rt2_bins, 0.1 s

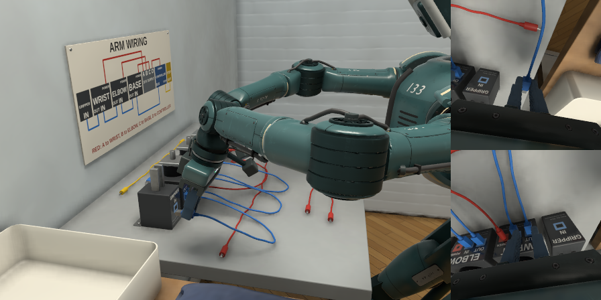R 588 81 78, 35 0 -94, 1 100 0, 21. L 541 253 100, 35 0 -94, 0 100 0, 14. Base. Camera 263 921 483, 27 -90 -34, -96 -27 -3

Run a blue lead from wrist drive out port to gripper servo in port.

0 121 113 133 128 130 117 207 132 114 124 128 128 128 255 128 128 128
